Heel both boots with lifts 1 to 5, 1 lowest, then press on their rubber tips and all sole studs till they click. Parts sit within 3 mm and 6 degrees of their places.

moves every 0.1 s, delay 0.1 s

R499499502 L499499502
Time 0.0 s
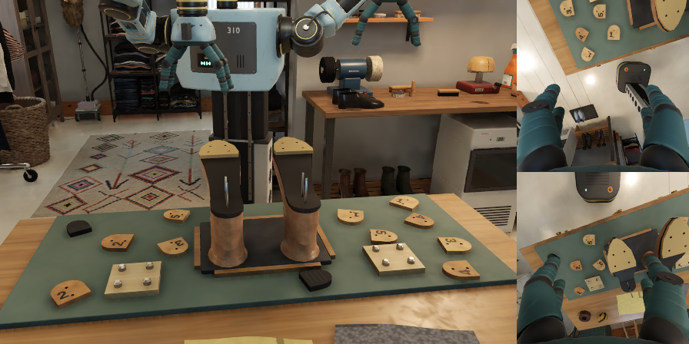C522 R468543485500600500598500481112t519434631i519566631m481566631r481434631e418501542 L573524517500600500402500519112t519566631i519434631m481434631r481566631e587483591

L499500502500499500500
L500502502500496501500e503504499
L502505502500491503500e508510499
L504510502500485505500e514518498
L505515501500478508500e520526497
L504522499502472510500e523533494
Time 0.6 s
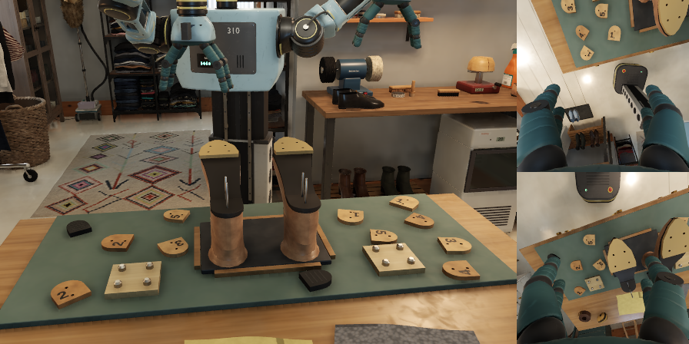C522 R468542485500600500598500481112t519434631i519566631m481566631r481434631e418501542 L574525517497600500401497510112t519566631i519434631m481434631r481566631e589486591

L500527497504467511500e525541489
L493531494506463512500e525548483
L484532490509461511500e523552475
L476532485511460510500e519555467
L471532481514457509500e513553461
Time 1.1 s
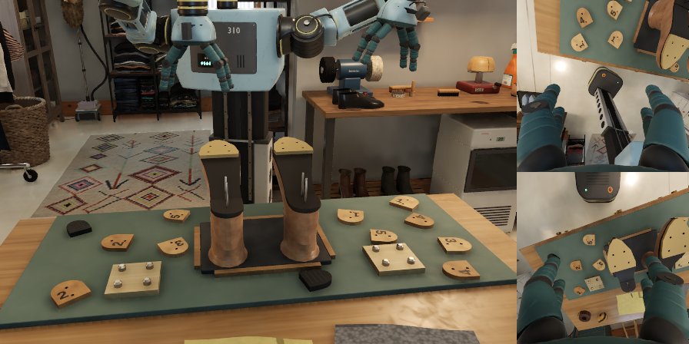C522 R468542485500600500598500481112t519434631i519566631m481566631r481434631e418501542 L574536515482598500407483467112t519566631i519434631m481434631r481566631e600504586

L468530478516454506500e507549458
L464527476518452503500e501540455
L460523475518452499500
L456518475517453496500e489523451
Re502500500 L455513476516454492500e485513451
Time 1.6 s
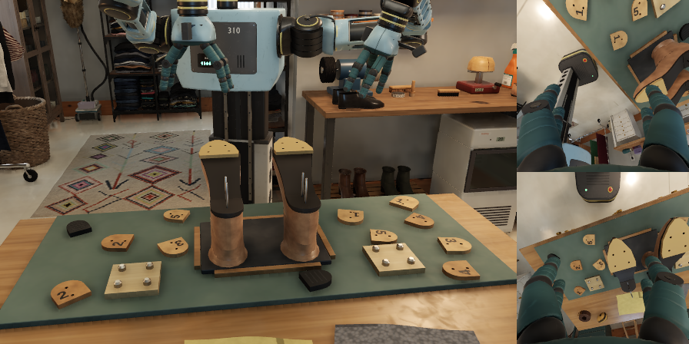C522 R468542485500600500598500481112t519434631i519566631m481566631r481434631e418501542 L561549506470595506450489414112t519566631i519434631m481434631r481566631e602523568

L455507478513456489500e481504452
R499500502e502499500 L458502479510459486500e479494455
Re503502499 L462499482506461485500e478489460
L467496485502464484500e478485466
L473494488499467485500e480482473
